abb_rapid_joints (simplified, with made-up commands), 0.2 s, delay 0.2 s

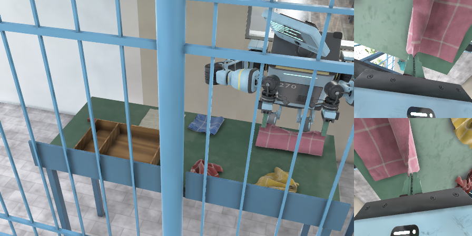R joints 126 36 -82 112 82 -95 -16, 513 -136 107, 26 1 -96, 96 2 26, 2. L joints 131 38 -88 115 86 -91 -11, 498 138 108, 26 0 -97, -97 -2 -26, 2. Torso joints 342. Base. Camera 2028 -111 1170, -78 -24 -58, -29 96 0
T_ROB_R: MoveAbsJ [125.6,36.5,-81.6,112.5,82.3,-94.6,-16.3], v10, fine, tool0;
T_ROB_R: g_MoveTo 1.8;
T_ROB_L: MoveAbsJ [131.5,37.7,-88.0,115.3,85.9,-90.6,-11.2], v10, fine, tool0;
T_ROB_L: g_MoveTo 2.0;
Set_torso [342.0];
Set_base [0.0,0.0,0.0];

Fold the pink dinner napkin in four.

T_ROB_R: MoveAbsJ [126.2,38.7,-83.3,121.1,80.0,-93.6,-9.9], v200, fine, tool0;
T_ROB_R: g_MoveTo 0.0;
T_ROB_L: MoveAbsJ [132.4,39.2,-89.4,123.8,83.3,-90.0,-4.4], v200, fine, tool0;
T_ROB_L: g_MoveTo 0.0;
Set_torso [340.8];
Set_base [0.0,-0.1,0.0];
